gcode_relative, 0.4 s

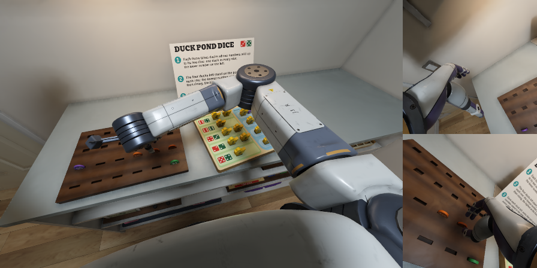R 445 89 862, 0 0 -100, 100 1 0, 29, tips 15 24 124, 24 69 125, 6 69 125, -10 41 66, -21 38 59. L 607 380 1218, 0 0 -100, -100 0 0, 96, tips 15 12 123, 21 -106 124, 4 -106 125, -13 -107 122, -28 -104 102. Base. Head -15 51. Camera 124 -19 1284, 61 -16 -78, -25 -97 0

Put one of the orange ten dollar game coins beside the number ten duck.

T1 G91 G1 X0.1 Y0.2 Z-13.9 A0.0 B0.0 C0.0 S21.2
T1 M100 (thumb) -0.1 3.9 0.0
T1 M100 (index) 0.1 -4.4 0.0
T1 M100 (middle) 0.5 -4.6 -0.1
